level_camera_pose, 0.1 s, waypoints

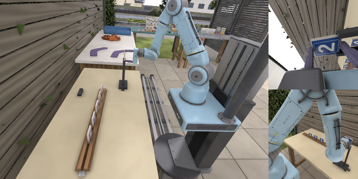R -31 312 979, -100 -2 -4, -2 100 0, 65. Camera 596, 4 54 84, 100 -8 0
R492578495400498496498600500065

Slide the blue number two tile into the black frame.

R492585495400499497499600501056
